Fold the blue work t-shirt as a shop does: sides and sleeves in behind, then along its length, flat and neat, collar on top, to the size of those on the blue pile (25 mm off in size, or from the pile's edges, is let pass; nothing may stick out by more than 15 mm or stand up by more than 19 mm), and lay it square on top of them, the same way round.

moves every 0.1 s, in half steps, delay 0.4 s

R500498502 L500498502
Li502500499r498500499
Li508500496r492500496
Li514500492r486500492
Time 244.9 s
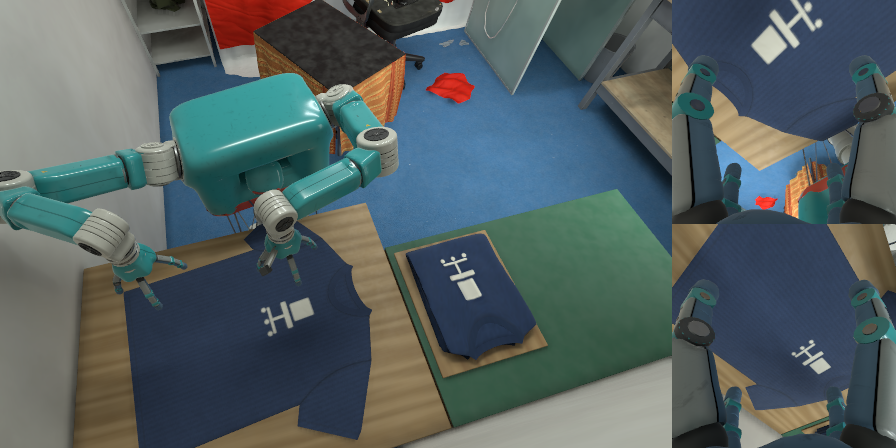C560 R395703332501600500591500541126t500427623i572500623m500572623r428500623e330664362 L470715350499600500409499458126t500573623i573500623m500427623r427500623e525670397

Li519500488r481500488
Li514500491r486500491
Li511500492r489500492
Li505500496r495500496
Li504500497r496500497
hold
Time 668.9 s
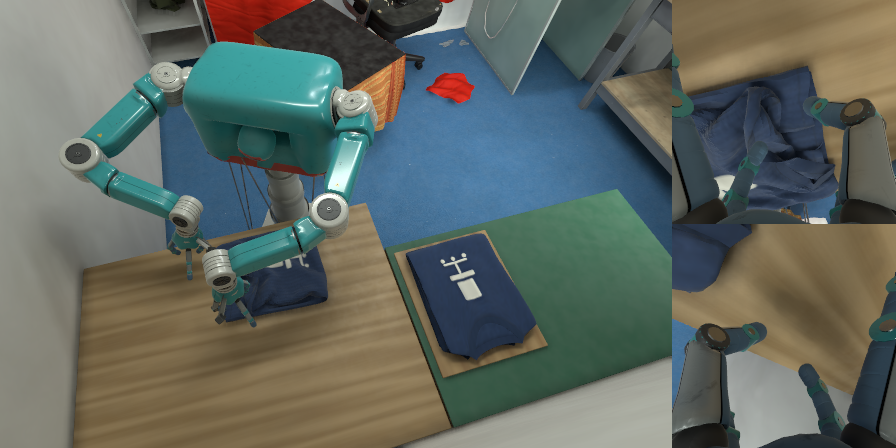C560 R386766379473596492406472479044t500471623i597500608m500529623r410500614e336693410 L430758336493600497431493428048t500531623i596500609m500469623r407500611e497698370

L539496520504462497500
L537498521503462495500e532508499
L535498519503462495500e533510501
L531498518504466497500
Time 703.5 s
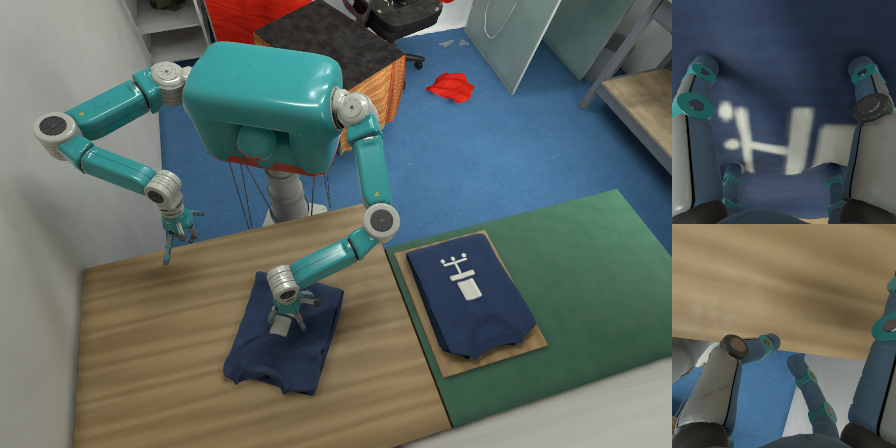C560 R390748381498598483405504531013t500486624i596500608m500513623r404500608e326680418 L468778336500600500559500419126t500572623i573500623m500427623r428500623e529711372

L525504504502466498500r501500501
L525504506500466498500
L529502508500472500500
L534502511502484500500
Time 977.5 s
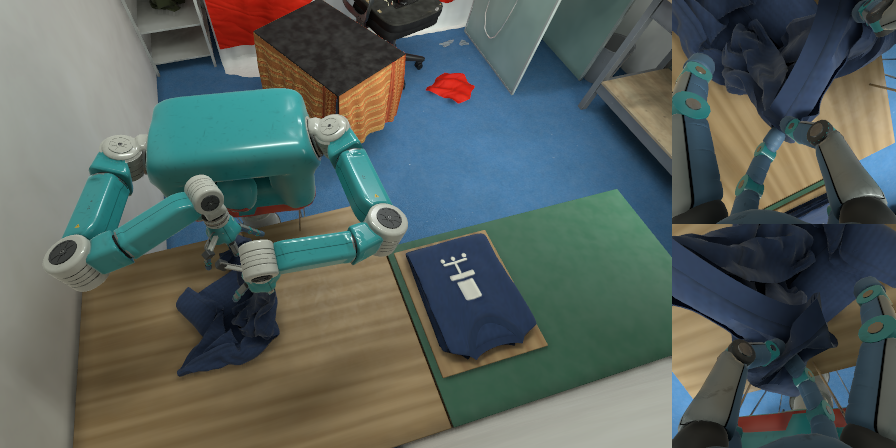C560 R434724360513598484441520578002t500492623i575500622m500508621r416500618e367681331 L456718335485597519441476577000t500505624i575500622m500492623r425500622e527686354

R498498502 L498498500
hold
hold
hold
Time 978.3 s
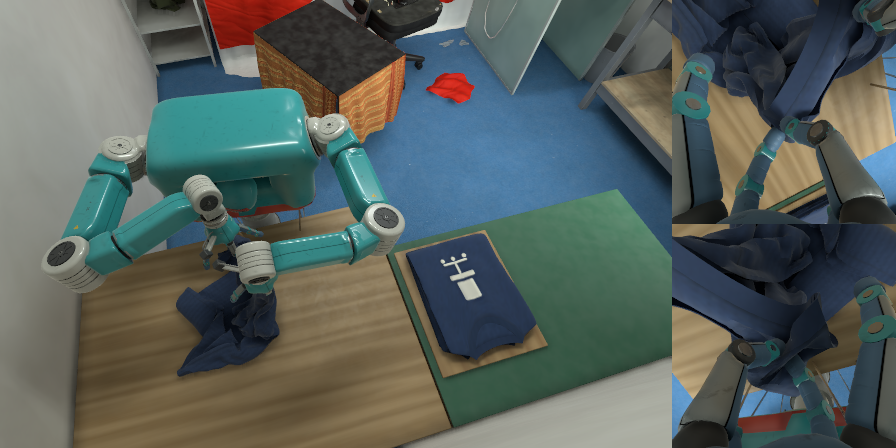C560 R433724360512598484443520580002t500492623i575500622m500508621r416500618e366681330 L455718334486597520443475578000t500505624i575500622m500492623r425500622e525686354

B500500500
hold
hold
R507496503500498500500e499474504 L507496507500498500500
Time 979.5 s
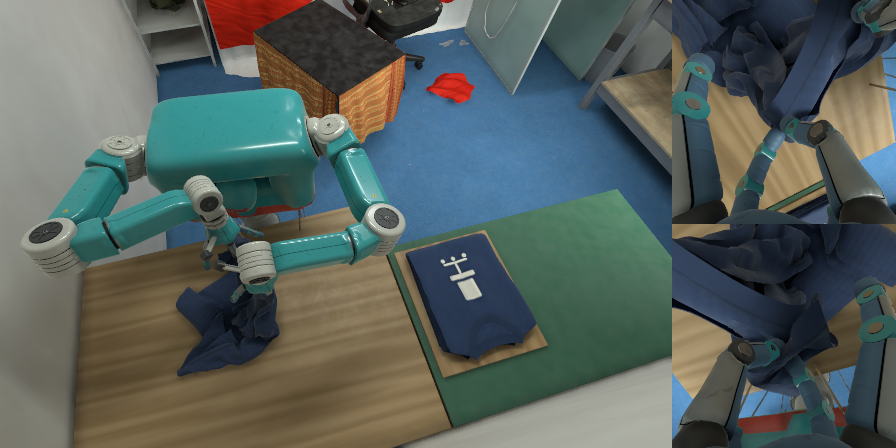C560 R433724360512598484443520580002t500493623i575500622m500508621r416500618e364664334 L455718334486597520443475578000t500505624i575500622m500492623r425500622e525686354

R498496502500502500500e513432549
Re516436550
R500496502e518440552
Re523442557
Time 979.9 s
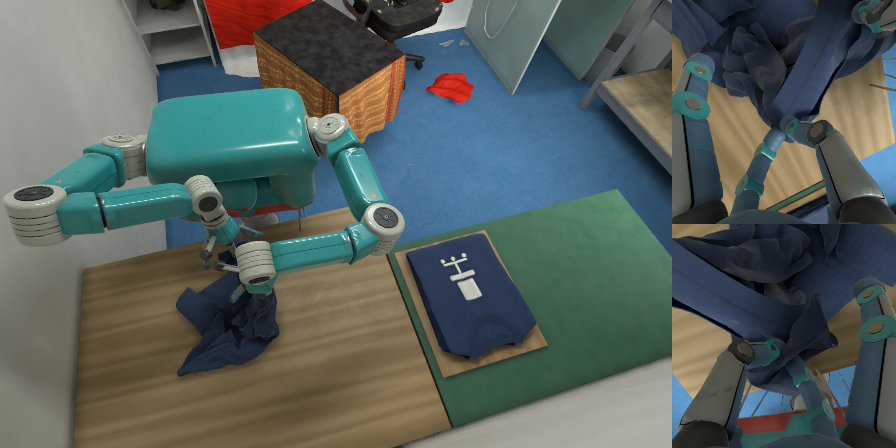C560 R433724360512598484442520579002t500493623i575500622m500508621r416500618e364647342 L455718334486597520442475578000t500505624i575500622m500492623r425500622e525686354

R500496502500500498500e525448559
R503494504e518466540 L501496504
R503496506e513488516 L505498507500502500500e509490503
R507498509 L512500510e515486506
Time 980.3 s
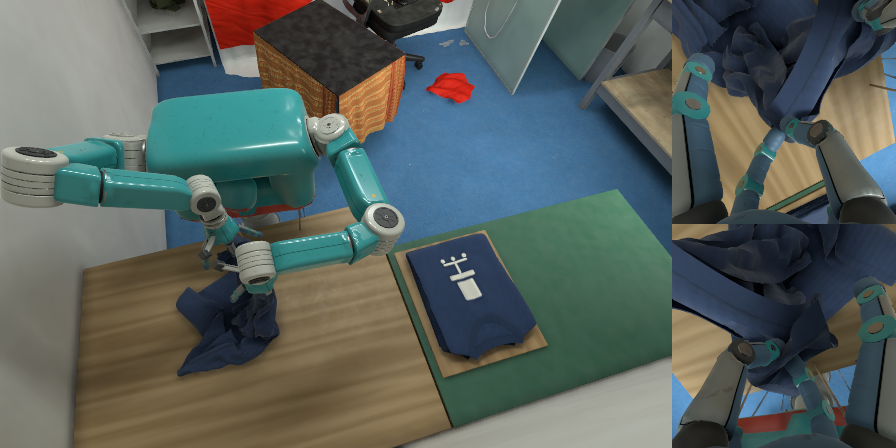C560 R433724360512598484443520580002t500493623i575500622m500508621r416500618e368632353 L455718334486597520442475578000t500505624i575500622m500492623r425500622e525686354

R515498516 L517500518e524486509
R524498523 L522498527
R528498526 L531500530
R530500528 L535504531
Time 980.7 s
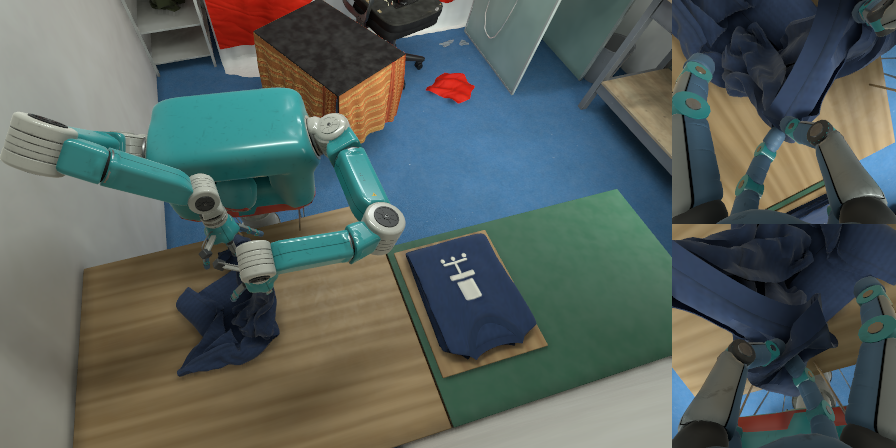C560 R434724360512598484443520580002t500492623i575500622m500508621r416500618e372625362 L455718335486597520443475578000t500505624i575500622m500492623r425500622e525685354

R533500529498502500500 L535504533
R533500531 L535504533
R533502529 L535504533500502500500
R534502527 L537506531
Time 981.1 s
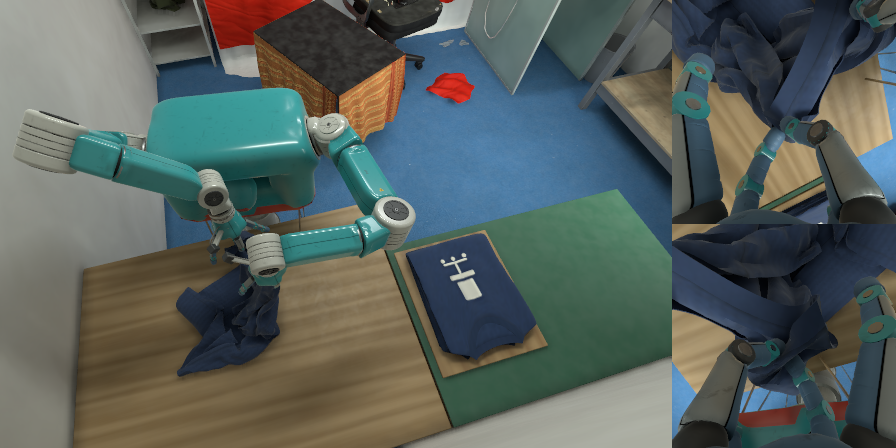C560 R438725365512598484443520580002t500492623i575500622m500508621r416500618e377625364 L460718340486597520443476579000t500505624i575500622m500492623r425500622e532684357

R534502527 L537506531
R534504527 L537508531
R534506527 L537508531
R534508525 L537510529
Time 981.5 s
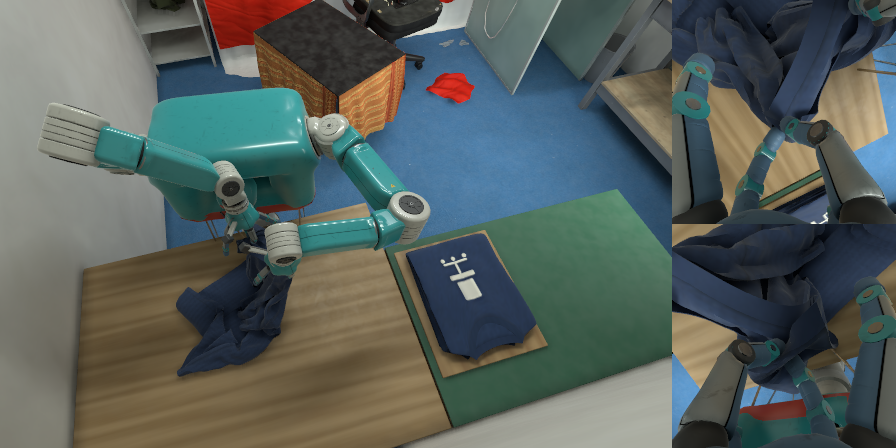C560 R445725371512598483443521580002t500492623i575500622m500508621r416500618e386625367 L468720347486597520444476579000t500505624i575500622m500492623r425500622e541685361

R536508525 L537510529
R534508523500500498500 L536512527
R532510524 L534512525
R527508520 L529510520
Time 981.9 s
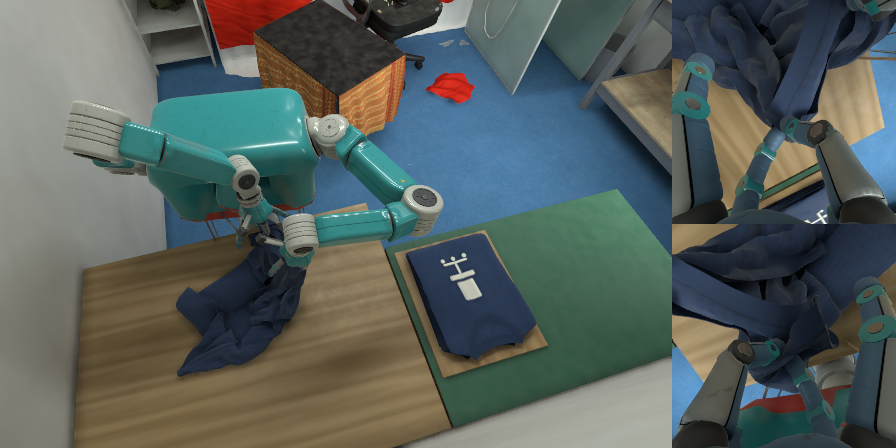C560 R453727377512598483444520580002t500492623i575500622m500508621r416500618e394626370 L476722353486597520444476579000t500505624i575500622m500492623r425500622e549687367

R522506515 L525508517
R516504510 L516504512
R509502507 L509502507
L505500503
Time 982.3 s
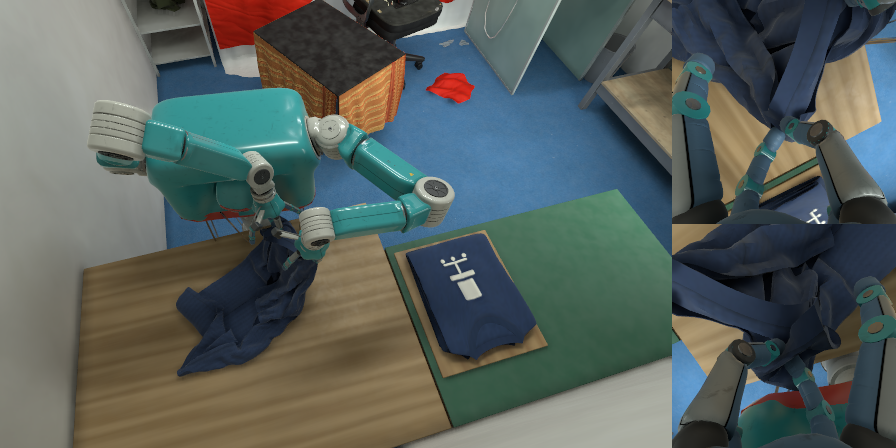C560 R460730382512598483444521580002t500492623i575500622m500508621r416500618e402629374 L484725359486597520444476579000t500505624i575500622m500492623r425500622e557688374

R501498504
hold
hold
hold
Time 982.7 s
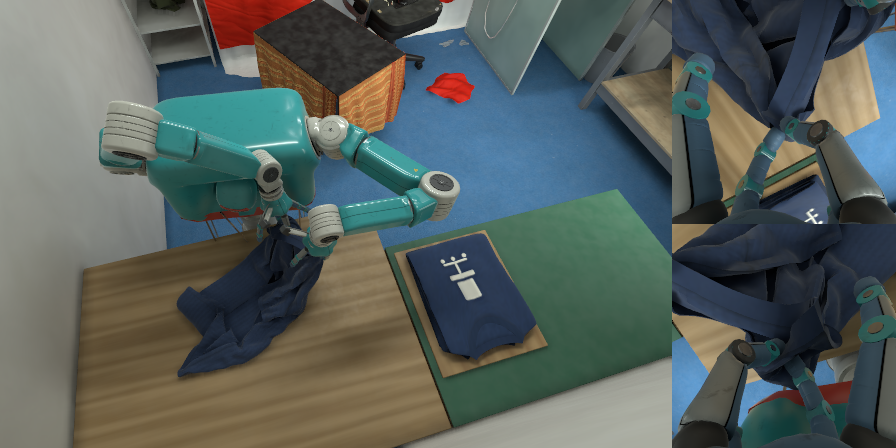C560 R464731384512598483444521580002t500492623i575500622m500508621r416500618e406630375 L488727361486597520444476579000t500505624i575500622m500492623r425500622e561689378

hold
hold
hold
hold
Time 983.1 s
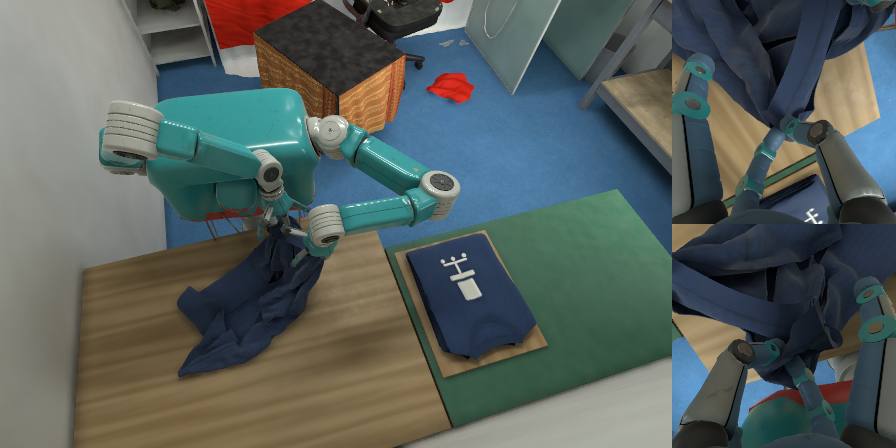C560 R464731384512598483444521580002t500492623i575500622m500508621r416500618e406630375 L488727361486597520444476579000t500505624i575500622m500492623r425500622e561689379

hold
hold
R500498500 B500501501
R500498498 L498496500 B499501503
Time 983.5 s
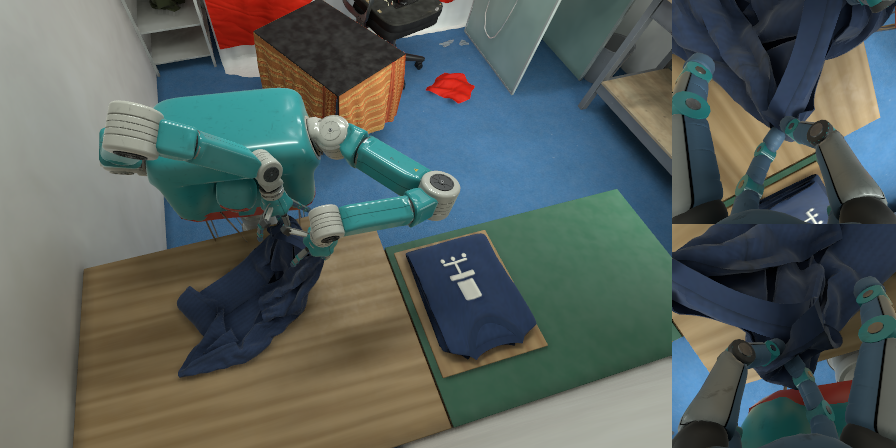C560 R464731384512598483444521580002t500492623i575500622m500508621r416500618e406630375 L488727361486597520444476579000t500505624i575500622m500492623r425500622e561689378

R498496498 L498496498 B499501505
R498496498 L498498498 B499501508
L499498496 B499501511
R500498498498502500500 L498498498500502500500 B499501513
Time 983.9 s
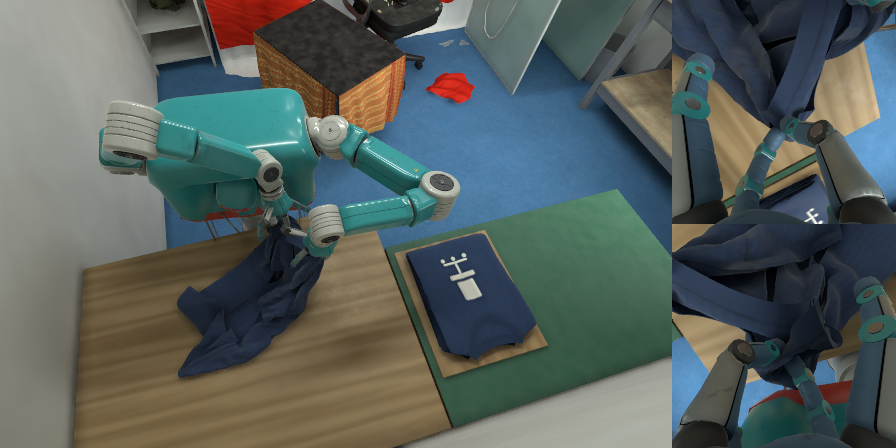C560 R464731384512598483444521580002t500492623i575500622m500508621r416500618e406630375 L488727361486597520444476579000t500505624i575500622m500492623r425500622e561689378

R498496498 L495496497 B498501514
R497498494500504500500 L495496491500502500500 B497502514
R495498493500504500500 L492496489498504500500 B497502515
R495496493500504500500 L492498489498506500500 B498503516
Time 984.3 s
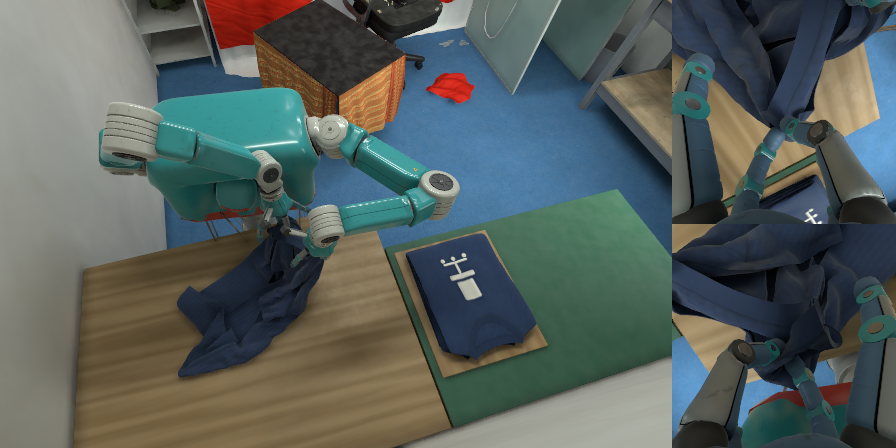C560 R464731384512598484443520579002t500492623i575500622m500508621r416500618e406630375 L489727361486597520443476579000t500505624i575500622m500492623r425500622e561689380

R495496493500506500500 L492498487500506500500 B497503518
R494498489500506500500 L489498483500504500500e485496484 B497504518
R494498489500506500500 L488498486500506500500 B497505520
R494496489500506500500 L489498483500506500500 B496505520
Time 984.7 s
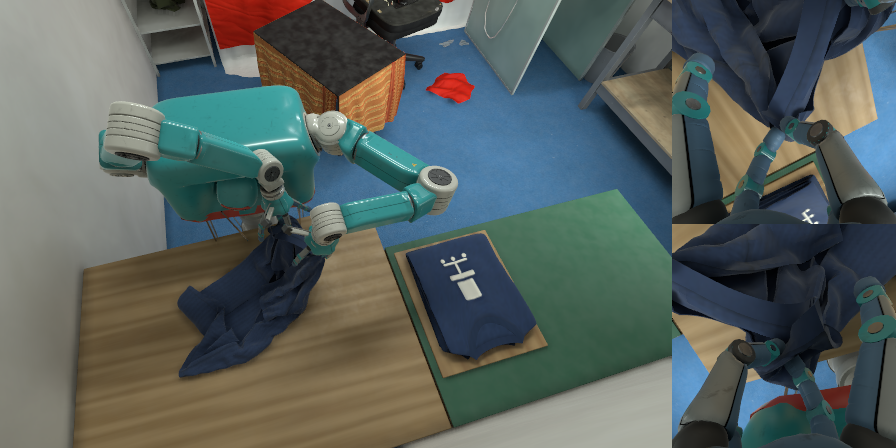C560 R465731385512598483442521579002t500492623i575500622m500508621r416500618e407630375 L489727362486597519442476578000t500505624i575500622m500492623r425500622e560689383

R494498487500508500500 L489498481500506500500 B496506522
R492496489500506500500 L487496482498506500500 B496507525
R494496489500506500500 L487496482500506500500 B496508524
R492498485500508500500 L487498480500508500500 B496508526
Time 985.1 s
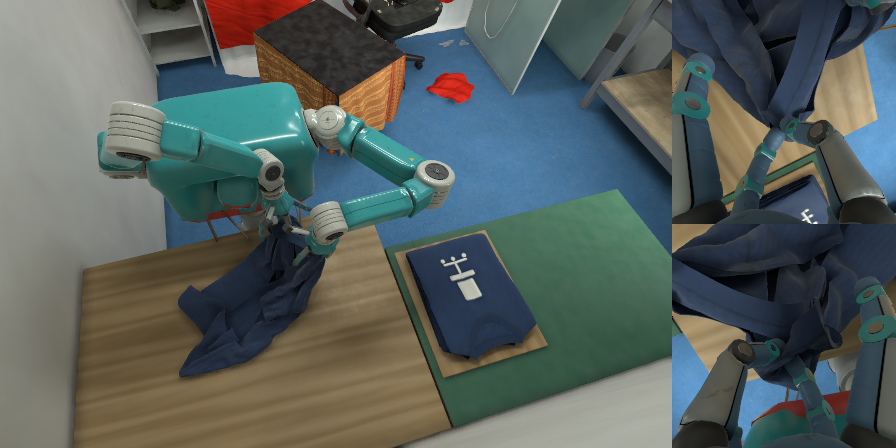C560 R465731385512598483441521578002t500492623i575500622m500508621r416500618e408630374 L490727362486597519442476578000t500505624i575500622m500492623r425500622e559689387

R492498485500508500500 L487498478500508500500 B495509527
R492498485500508500500 L487498478498508500500 B495510528
R490496487500508500500 L483496480498508500500 B496511531
R492496487500508500500 L485496478500508500500 B496512530
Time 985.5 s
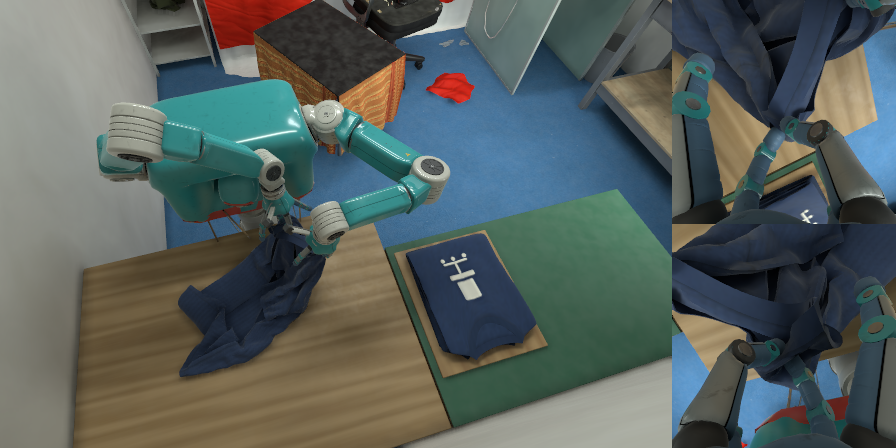C560 R465731385512598484441521578002t500492623i575500622m500508621r416500618e409629373 L490727363485597519441476577000t500505624i575500622m500492623r425500622e557690392

R491498483500510500500 L484498474500508500500 B495513530
R489498483500510498500 L482498474500510498500 B496513532
R490496485500508498500 L483496478500510498500 B496514534
R491496483500508500500 L484496476500508500500 B496515531
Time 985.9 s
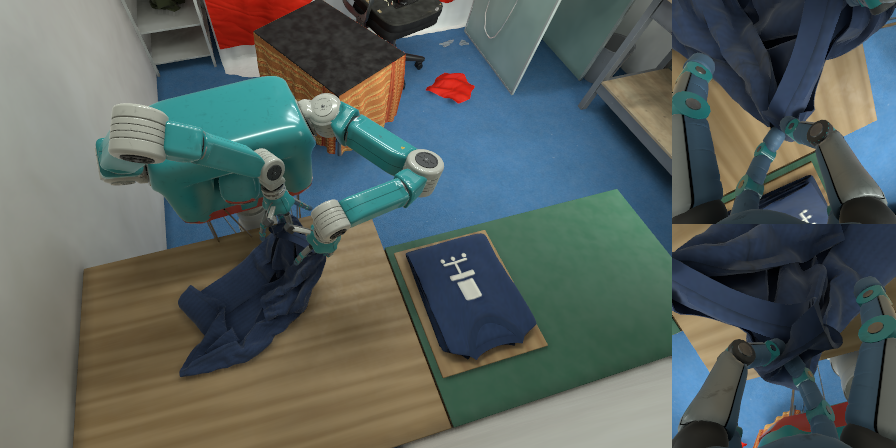C560 R465731386512598484440520578002t500492623i575500622m500508621r416500618e410629372 L490727363485597519441476577000t500505624i575500622m500492623r425500622e554690397

R489498481500510500500 L482498474500508500500 B496516534
R490498485500510500500 L482496476498510500500 B497517535
R490496485500508500500 L482496476498510500500 B497518535
R491496483500508500500 L484498474500508500500 B498519534
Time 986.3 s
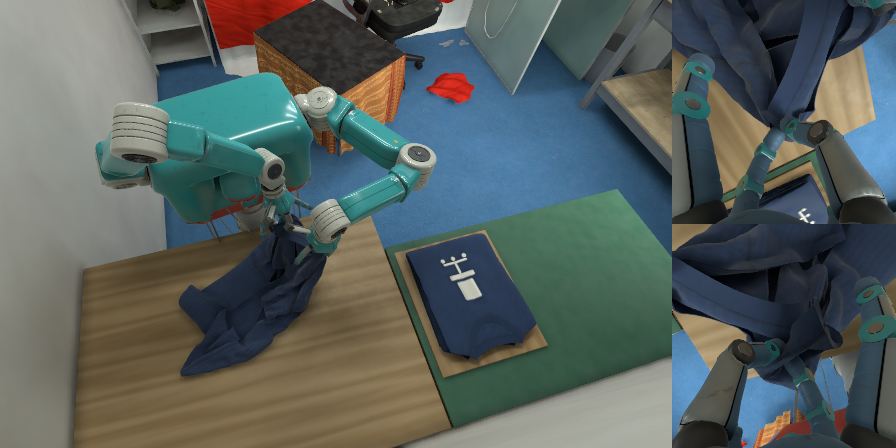C560 R465731386513598484441521578002t500492623i575500622m500508621r416500618e411628371 L490727363486597519441476577000t500505624i575500622m500492623r425500622e550690401

R489498483500510500500 L482498474500508500500 B498519535
R490498485498510500500 L482498476498510500500 B498520533
R487496484498510500500 L480498477500510500500 B499521535
R488496488500508500500 L483496478500508500500 B500522536
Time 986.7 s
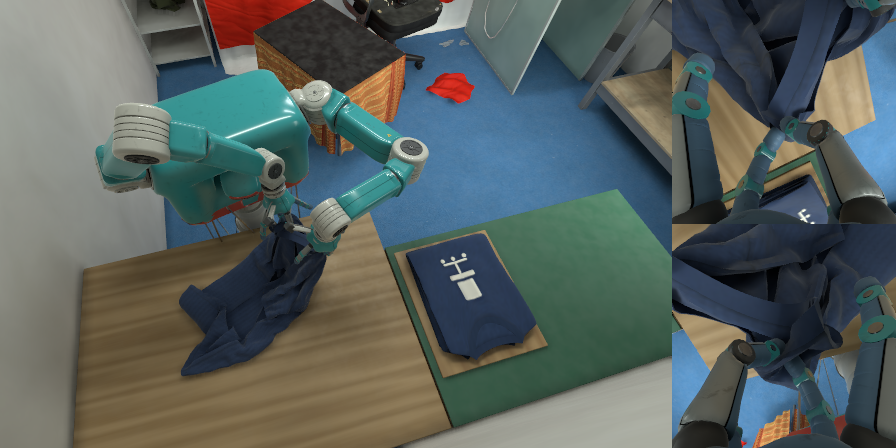C560 R465731386513598484440520578002t500492623i575500622m500508621r416500618e413627370 L490727364485597519441476577000t500505624i575500622m500492623r425500622e545690406

R492498485500508500500 L484496476500508500500 B500523531
R489498481500510500500 L482498472500510498500 B500524530
R488496486500510500500 L478498477498510498500 B501524530
R488496488500508500500 L481496481498508500500 B501525528
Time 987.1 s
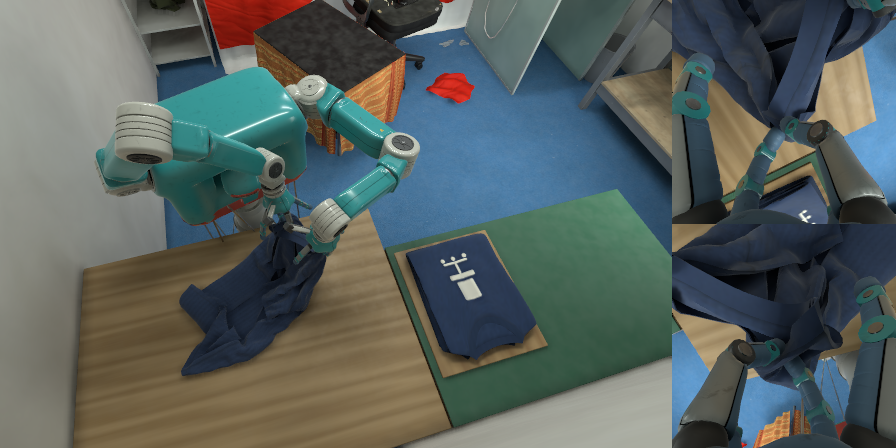C560 R465731387513598483440521577002t500492623i575500622m500508621r416500618e414627370 L490727365485597519441476577000t500505624i575500622m500492623r425500622e540690411

R490498485500508500500 L485496478500508500500 B500527523
R488498486500510500500 L482498476500508500500 B500527524
R489496492500508498500 L481496483500508500500 B500527527
R493496493500506500500 L488496488500506500500 B501528524
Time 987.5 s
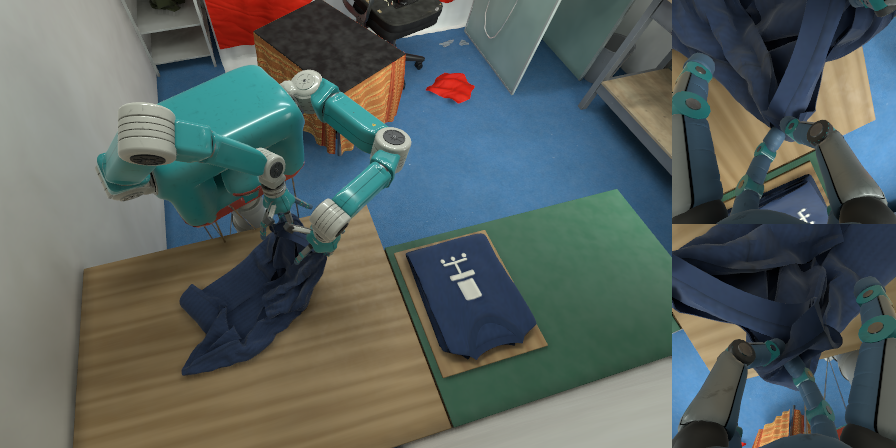C560 R465731387513598484440521577002t500492623i575500622m500508621r416500618e416626369 L491727364486597519440476577000t500505624i575500622m500492623r425500622e535689415

R492498489500506500500 L487498484500506500500 B501529523
R492498489500506500500 L487498482500506500500 B501530517
R490496487500508500500 L483498482500508500500 B501530516
R489496492500508500500 L484496488498506498500 B501531516
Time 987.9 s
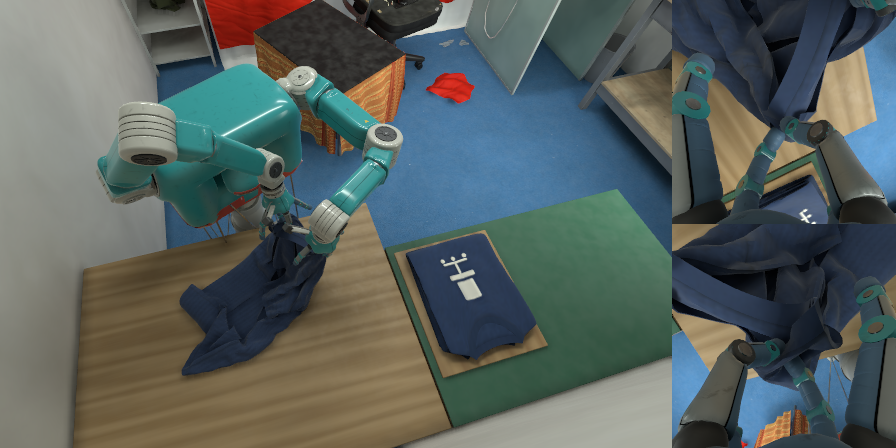C560 R465731386513598483441521578002t500492623i575500622m500508621r416500618e417625368 L490727363485597519441476577000t500505624i575500622m500492623r425500622e530688416

R491496495500506500500 L488496490498504498500 B501531513
R493498495500504500500 L488496490500504500500 B501532513
R493498495 L491498493500504500500 B501532512
R495498497500504500500 L493498495500504500500 B502533510
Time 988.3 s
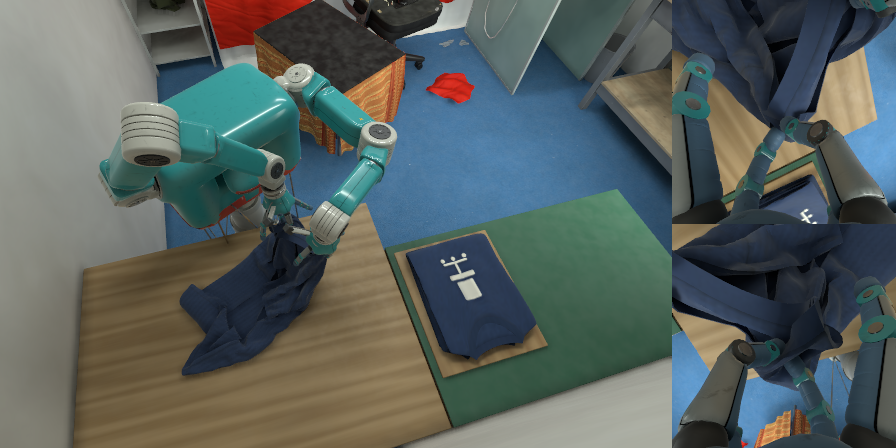C560 R465731386512598484441521578002t500492623i575500622m500508621r416500618e418624367 L490727363485597520442475577000t500505624i575500622m500492623r425500622e526687418

R496496499 L493496495 B502533508
R496496499500504500500 L493496495500502500500 B502534501
R493496495500504500500 L489498492500504500500
R493498497 L491496493500504500500
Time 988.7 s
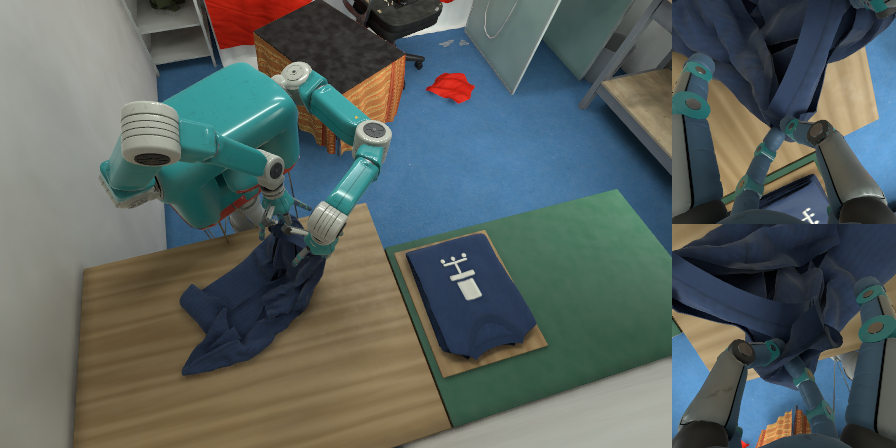C560 R464731385512598484442520579002t500492623i575500622m500508621r416500618e419624367 L489727363486597519442476578000t500505624i575500622m500492623r425500622e523687419

hold
L498498500
R498496502
hold
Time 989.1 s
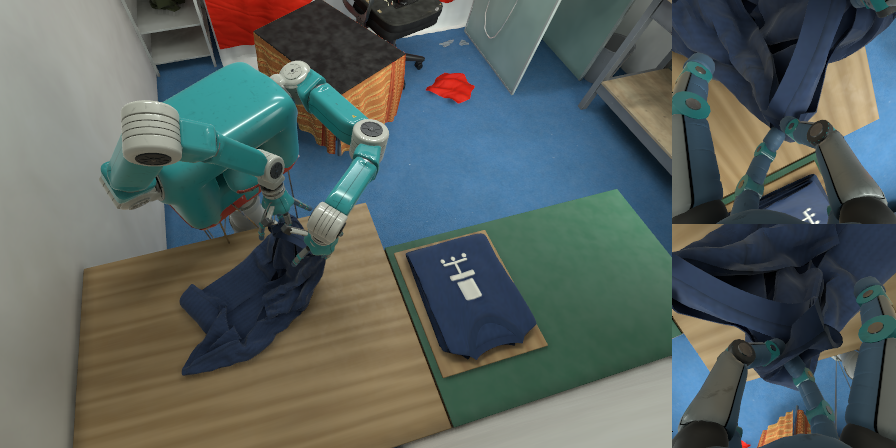C560 R464731385512598483443520579002t500492623i575500622m500508621r416500618e419623367 L489727362486597519443476578000t500505624i575500622m500492623r425500622e521686419

hold
hold
B500500500
hold
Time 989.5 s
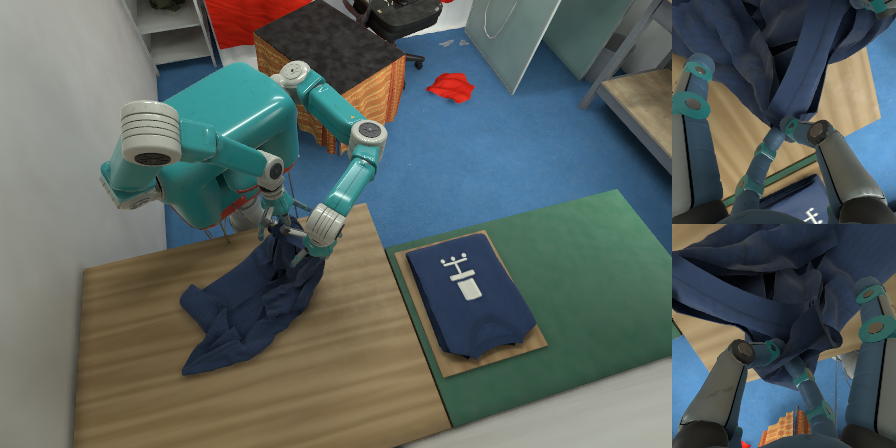C560 R464731385512598483443520579002t500492623i575500622m500508621r416500618e419623366 L488727362486597520443476579000t500505624i575500622m500492623r425500622e521686418

Re502506490
R498498500e506518459 L496496501
R497500496e512534433 L497498496
Re513544425
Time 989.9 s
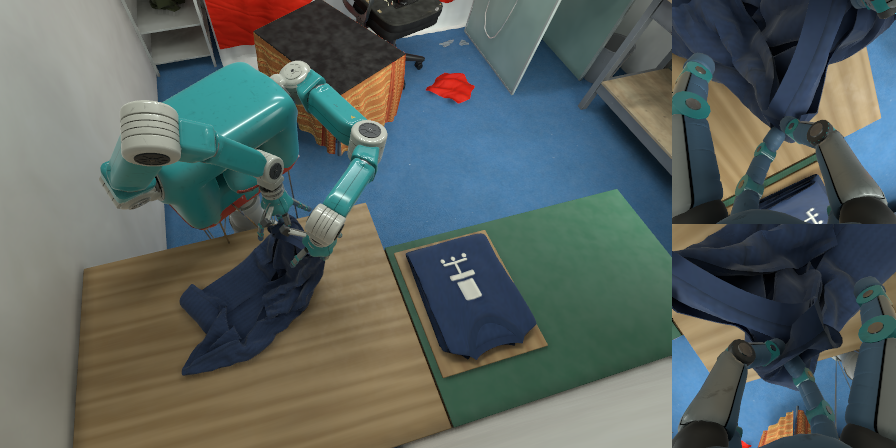C560 R464731385512598483443520579002t500492623i575500622m500508621r416500618e419623367 L488727362486597520443476579000t500505624i575500622m500492623r425500622e520686418

R497498505e515552427
Re516560431 L501496504
R502498502e517566435 L502498502
R502500502e517572439
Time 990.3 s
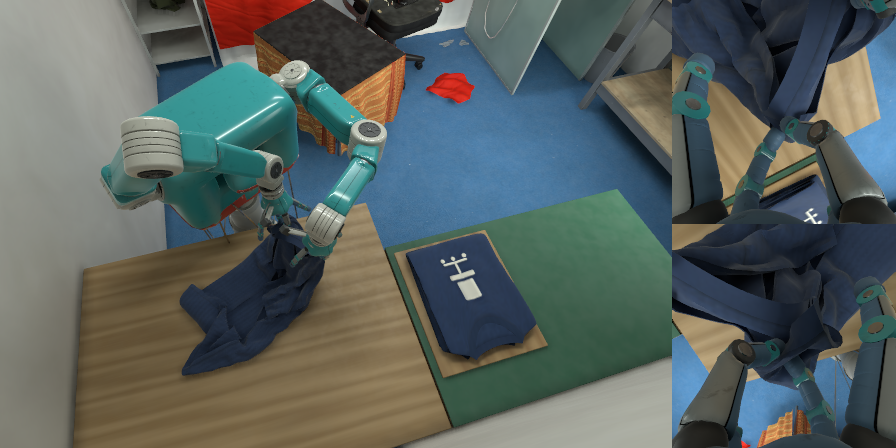C560 R464731385512598483443520580002t500492623i575500622m500508621r416500618e421629354 L488727361486597520443476579000t500505624i575500622m500492623r425500622e520686418

Re516576445
R496498503e515580449
R496498503500498500500e516584457
Re515588463
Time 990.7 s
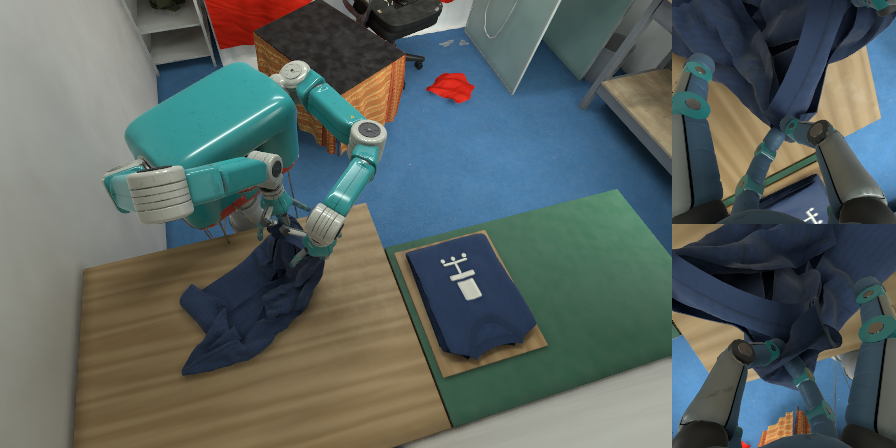C560 R464731385512598483443520580002t500492623i575500622m500508621r416500618e423639343 L488727361486597519443476579000t500505624i575500622m500492623r425500622e520686418

Re516592473
R500498502498500500500e517596481
R501498504e516596487
Re514598496 Le500500498
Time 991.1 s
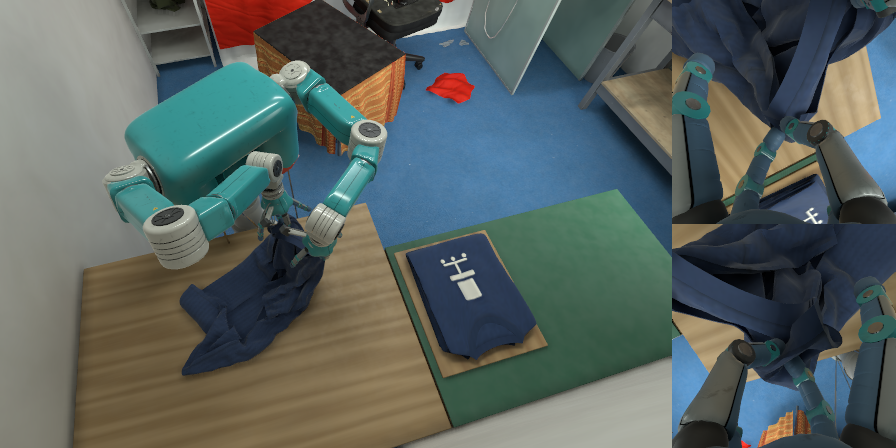C560 R464731385512598484443520580002t500492623i575500622m500508621r416500618e427657332 L488727361486597519443476579000t500505624i575500622m500492623r425500622e521686418

R498498502e510580500
hold
hold
hold
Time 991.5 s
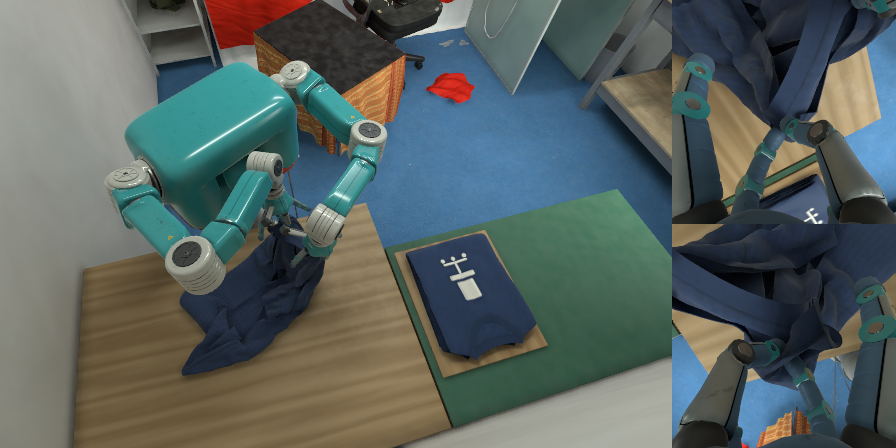C560 R464731385512598483443520579002t500492623i575500622m500508621r416500618e430678327 L488727362486597520443476579000t500505624i575500622m500492623r425500622e521686418

hold
hold
hold
hold
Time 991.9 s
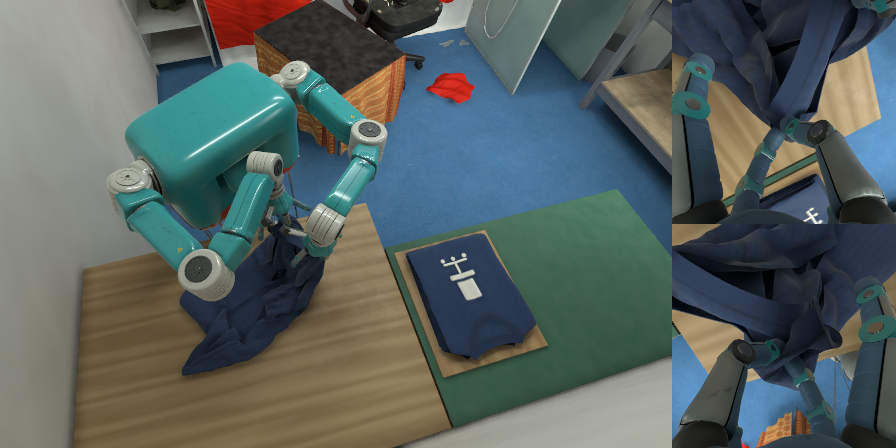C560 R464731385512598483443521580002t500492623i575500622m500508621r416500618e431688327 L488727362486597519443476579000t500505624i575500622m500492623r425500622e521686418

hold
hold
hold
R501498504 L501498504
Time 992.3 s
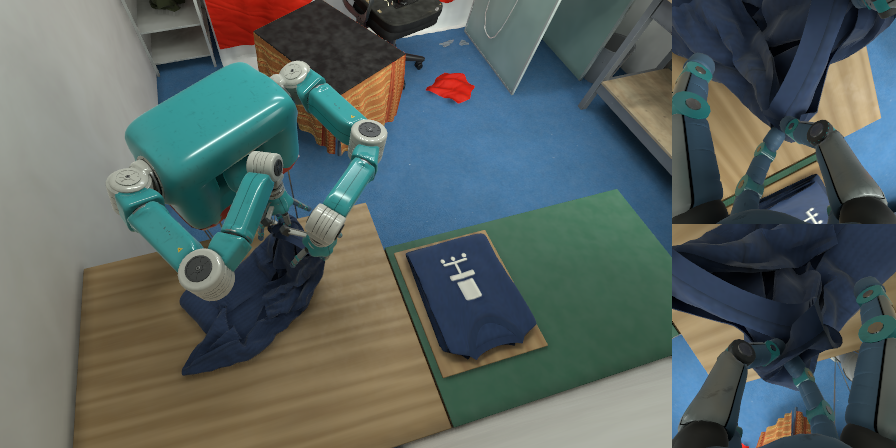C560 R464731385512598483443521579002t500492623i575500622m500508621r416500618e431688327 L488727362486597520443476579000t500505624i575500622m500492623r425500622e521686418

R505500505e503486504 L505502505
R511504508e505482505 L512506510e514494512
R516506512e510486511 L516508514e516494512
R520512515e515478516 L523512517e521500517
R525514518e515474520 L525516518
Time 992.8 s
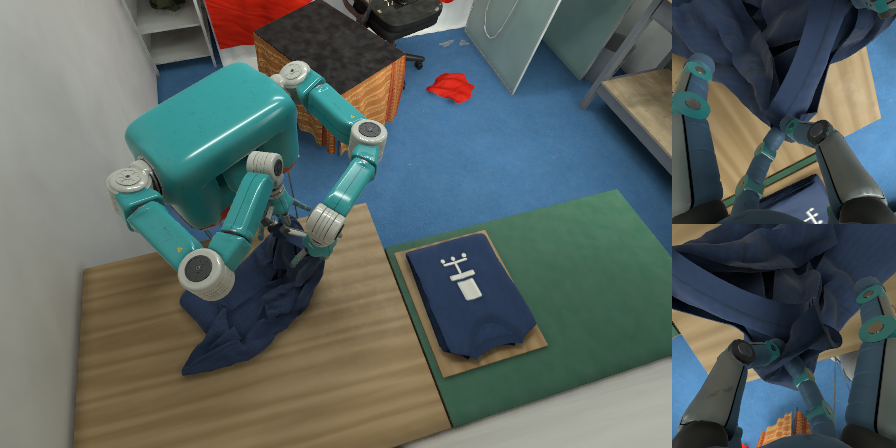C560 R464731385512598483443521579002t500492623i575500622m500508621r416500618e432688327 L488727362486597520443476579000t500505624i575500622m500492623r425500622e521686418

R527516520e519492521 L527518520
R527516520e519504521 L527520520500502500500
R527518518 L529520520
R525518518500502498500 L527520520
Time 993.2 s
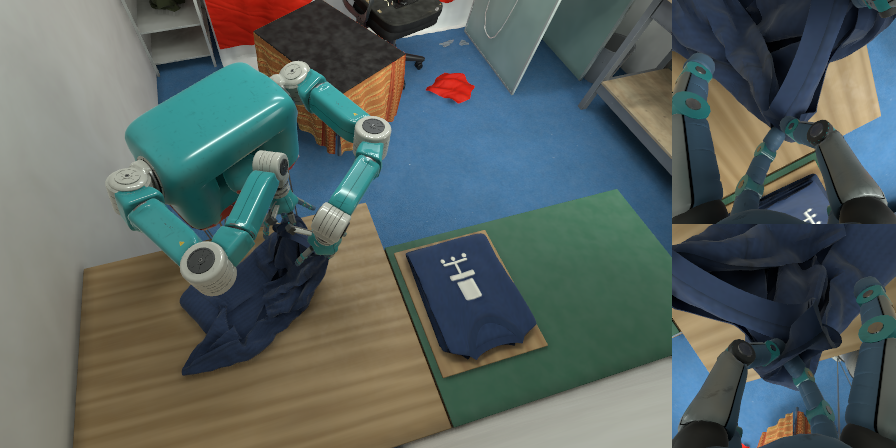C560 R468733387512598483443521579002t500492623i575500622m500508621r416500618e434683330 L492730364486597519443476579000t500505624i575500622m500492623r425500622e524685421

R523520521 L525522520
R523522519 L525522520
R525522518 L525522520
R523522519 L525524518
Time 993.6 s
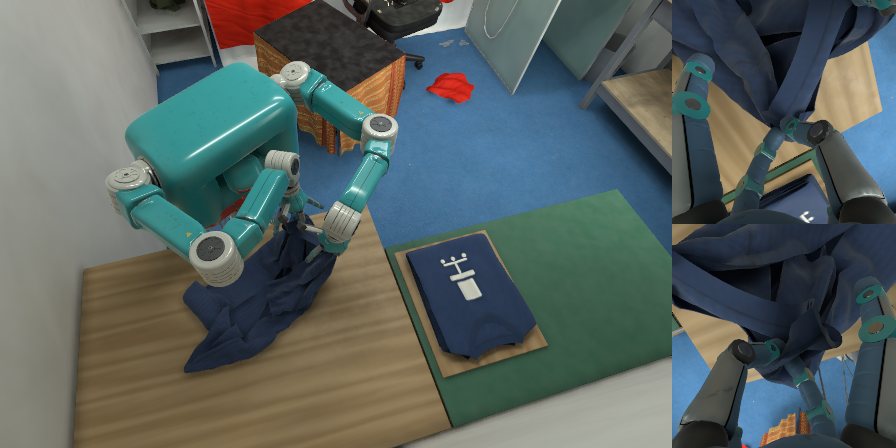C560 R474738391512598483443521579002t500492623i575500622m500508621r416500618e438683335 L498735368486597520444476579000t500505624i575500622m500492623r425500622e529688426

R523522519 L523524519
R521522517 L521524519
R516520514 L518520515
R512516510 L514516512
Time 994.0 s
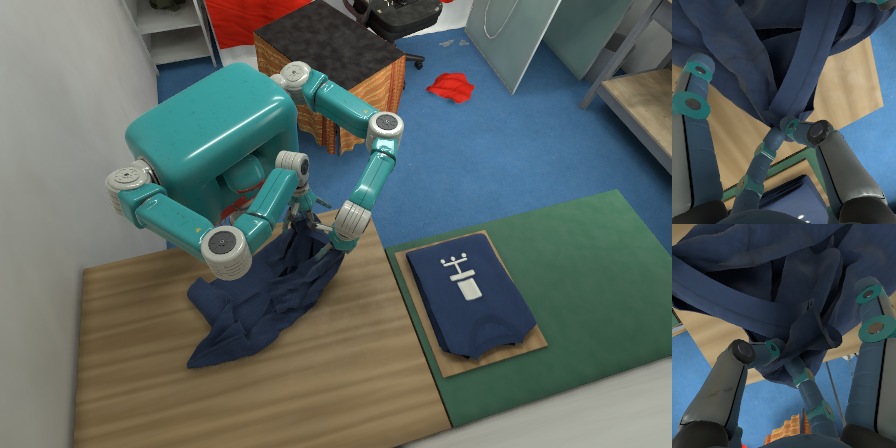C560 R480743395512598483444521580002t500492623i575500622m500508621r416500618e441686340 L504740372486597520444476579000t500505624i575500622m500492623r425500622e534691431

R507510509 L509510507
R505504505 L505504505
hold
R500498502 L498498502
